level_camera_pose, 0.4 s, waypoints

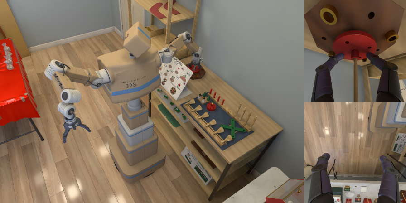R -423 1072 752, 0 100 0, 85 0 52, 126, tips 0 -74 146, 0 74 147. L 453 1343 1792, 12 85 52, -98 1 22, 57, tips 0 37 146, 0 -37 147. Base. Camera 1417, 1 72 70, 100 -2 0
R394768438500600500585500552126t500500500i500500500 L613836698512585552402501522057t500500500i500500500 B500500500

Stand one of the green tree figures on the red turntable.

L613831695513585551403501523057i500499500
